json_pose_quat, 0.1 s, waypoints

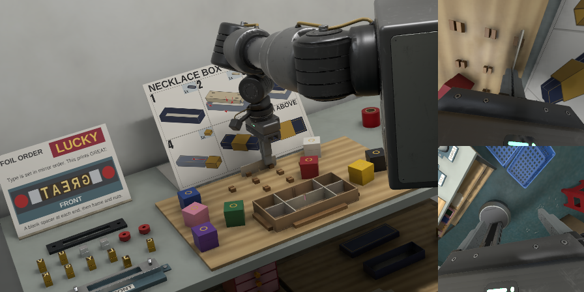R 445 -388 381, 0 0 -100, 0 -100 0, 110. L 610 464 36, 0 0 -100, 84 55 0, 2. Base. Camera -1021 213 832, 89 20 -41, 15 -98 -16
{"right": {"position": [0.445, -0.388, 0.381], "rotation": [0.000, 1.000, 0.000, 0.000], "gripper": 0.110}, "left": {"position": [0.610, 0.464, 0.036], "rotation": [0.000, 0.475, 0.880, 0.001], "gripper": 0.002}, "base": [0.000, 0.000, 0.000]}

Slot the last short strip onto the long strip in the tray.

{"left": {"position": [0.611, 0.464, 0.050], "rotation": [0.000, 0.475, 0.880, 0.002], "gripper": 0.000}, "base": [0.000, 0.000, -0.001]}
